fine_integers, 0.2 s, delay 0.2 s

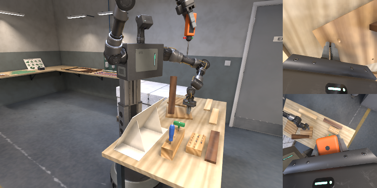R 540 -38 734, 20 38 -90, 88 -47 0, 42. L 296 370 44, 0 0 -100, -100 -9 0, 6. Base. Camera 1084 -772 636, -76 57 -30, 60 80 1
53981,-3836,73353,-24563,-14662,-5572,4177,29553,36996,4378,23146,-21238,17,603,0,0,0

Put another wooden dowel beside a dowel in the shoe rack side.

53955,-3792,73444,-24566,-14665,-5572,3184,29565,37030,3623,23160,-21235,51,4,-5,2,1
